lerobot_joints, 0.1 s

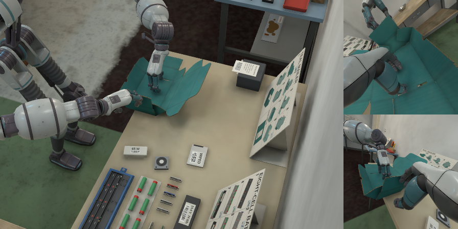R joints 63 71 -63 116 98 -28 -15, 601 -204 944, 3 41 -91, 70 64 31, 59, tips 21 20 153, 30 103 155, 6 96 155. L joints 64 39 -58 102 75 -62 -41, 642 42 844, 11 -1 -99, -6 100 -1, 56, tips 21 -20 153, 30 -96 155, 6 -97 155. Torso joints 502. Base. Camera 1212 -1196 2352, -23 57 -79, 94 34 -3
{"right_j1.pos": 63.5, "right_j2.pos": 71.0, "right_j3.pos": -62.6, "right_j4.pos": 115.8, "right_j5.pos": 98.2, "right_j6.pos": -27.6, "right_j7.pos": -15.0, "right_grip.pos": 50, "right_thumb_x.pos": 21.3, "right_thumb_y.pos": 19.8, "right_thumb_z.pos": 152.7, "right_index_x.pos": 29.8, "right_index_y.pos": 103.1, "right_index_z.pos": 154.8, "right_middle_x.pos": 6.0, "right_middle_y.pos": 95.5, "right_middle_z.pos": 154.6, "left_j1.pos": 63.6, "left_j2.pos": 38.8, "left_j3.pos": -58.1, "left_j4.pos": 102.2, "left_j5.pos": 74.5, "left_j6.pos": -61.8, "left_j7.pos": -41.0, "left_grip.pos": 47, "left_thumb_x.pos": 21.2, "left_thumb_y.pos": -19.5, "left_thumb_z.pos": 153.1, "left_index_x.pos": 29.6, "left_index_y.pos": -96.0, "left_index_z.pos": 154.6, "left_middle_x.pos": 6.1, "left_middle_y.pos": -96.5, "left_middle_z.pos": 154.6, "t1.pos": 502.4, "forward.pos": 0.0, "left.pos": 0.0, "turn_left.pos": 0.0}

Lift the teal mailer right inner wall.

{"right_j1.pos": 57.2, "right_j2.pos": 66.9, "right_j3.pos": -53.3, "right_j4.pos": 110.9, "right_j5.pos": 111.7, "right_j6.pos": -36.8, "right_j7.pos": -39.3, "right_grip.pos": 49, "right_thumb_x.pos": 21.3, "right_thumb_y.pos": 19.7, "right_thumb_z.pos": 152.7, "right_index_x.pos": 29.8, "right_index_y.pos": 100.9, "right_index_z.pos": 154.8, "right_middle_x.pos": 6.0, "right_middle_y.pos": 96.2, "right_middle_z.pos": 154.6, "left_j1.pos": 62.8, "left_j2.pos": 38.7, "left_j3.pos": -58.3, "left_j4.pos": 101.3, "left_j5.pos": 74.7, "left_j6.pos": -61.0, "left_j7.pos": -42.2, "left_grip.pos": 49, "left_thumb_x.pos": 23.3, "left_thumb_y.pos": -19.1, "left_thumb_z.pos": 153.5, "left_index_x.pos": 29.9, "left_index_y.pos": -98.1, "left_index_z.pos": 154.8, "left_middle_x.pos": 6.1, "left_middle_y.pos": -96.2, "left_middle_z.pos": 154.6, "t1.pos": 501.8, "forward.pos": 0.0, "left.pos": 0.1, "turn_left.pos": 0.0}
